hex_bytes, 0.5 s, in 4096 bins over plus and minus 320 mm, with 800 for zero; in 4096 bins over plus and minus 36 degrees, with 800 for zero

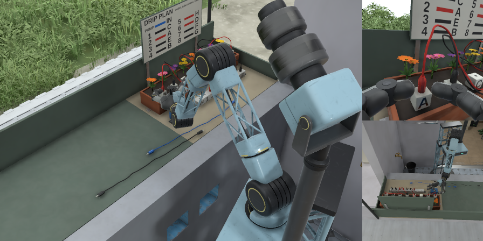R -83 1216 1657, -33 9 94, 94 -4 33, 23, tips 0 -24 158, 30 113 166, 0 22 160, -30 112 168. Camera 2276, 0 65 76, 100 0 0

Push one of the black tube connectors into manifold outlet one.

8B98087119A04D444CDA18008008008008247DF8007F98008008167ED
